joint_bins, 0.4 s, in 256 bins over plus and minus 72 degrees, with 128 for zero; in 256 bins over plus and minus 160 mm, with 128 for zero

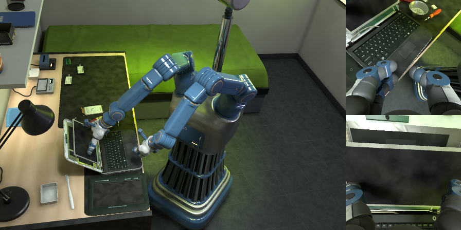R joints -29 67 -58 98 52 2 86, 598 -327 95, 46 -45 -77, -68 -74 2, 115, tips 0 -84 107, 15 83 109, -15 83 109. L joints -25 59 -20 91 55 48 -25, 490 -87 106, -10 -64 -77, -99 -2 14, 20, tips 0 22 116, 15 -20 117, -16 -21 118. Torso joints 137. Camera 1386 570 1324, -65 -37 -67, -56 82 9

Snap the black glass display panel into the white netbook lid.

128 128 128 128 128 128 128 255 128 128 128 128 128 128 128 128 128 122 133 127 122 118 124 120 45 128 128 128 128 128 128 128 128 128 128
